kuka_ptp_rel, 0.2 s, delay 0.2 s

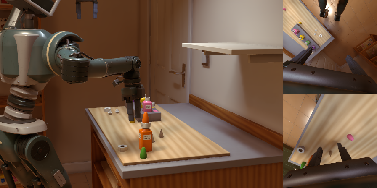R joints 96 129 -101 137 -102 89 -96, 173 -473 961, 1 -8 -100, 96 26 -1, 50. L joints 155 5 -129 62 -23 104 -139, 412 60 1359, 0 0 -100, 0 100 0, 110. Torso joints 425. Base. Camera -931 -1433 1320, 75 63 -18, 64 -77 0

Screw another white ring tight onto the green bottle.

R: PTP_REL {A1 -0.33, A2 3.76, A3 -0.73, A4 -1.84, A5 0.06, A6 -0.94, A7 -6.31}
L: PTP_REL {A1 0.01, A2 0.08, A3 -0.02, A4 0.31, A5 -0.02, A6 -0.23, A7 0.06}
SET_torso({t1 1.2})
